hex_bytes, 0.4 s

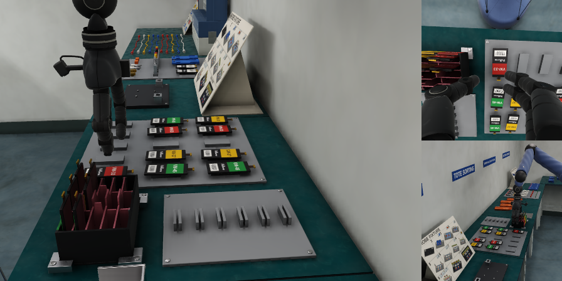R -200 313 760, 1 100 1, -7 -1 100, 51, tips 0 -37 177, 15 36 178, -15 36 178. Camera 416, 0 39 92, 100 0 0

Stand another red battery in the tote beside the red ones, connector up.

8049149BE7FF80F771AAA800800800800800800800800800
